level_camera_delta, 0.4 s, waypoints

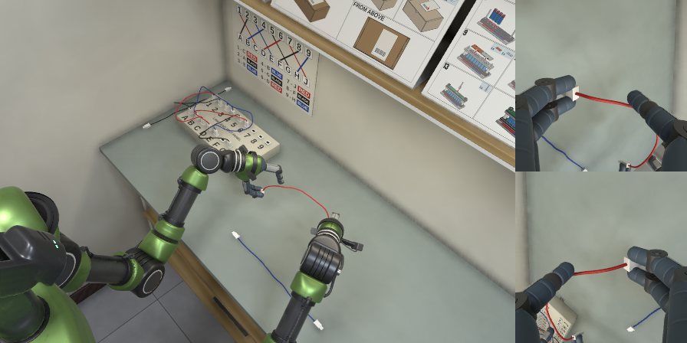R 194 1077 684, 16 87 47, -28 50 -82, 56, tips 0 -37 145, 12 36 147, -12 35 147. L 32 1078 870, 49 86 9, 85 -50 17, 54, tips 0 37 146, 12 -35 146, -12 -34 146. Base. Camera 1218, 0 76 65, 100 0 0

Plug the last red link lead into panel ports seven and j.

R500498500500500500499t500500500i500499500m500500500 L500498500500500500501t500500500i500500501m500499500 B500500500
